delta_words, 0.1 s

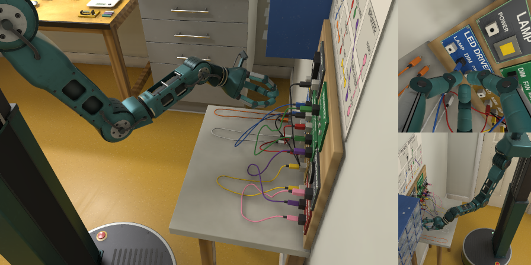R 175 628 793, 91 34 -22, -4 -47 -88, 9, tips 0 -13 153, 11 6 152, -11 7 153. Camera 746, -4 69 72, 100 6 0

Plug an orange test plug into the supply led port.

R left 27 down 20 away 23 tipaway 2 ccw 1 tipleft 8 close 8t500504498i495497498m505497498
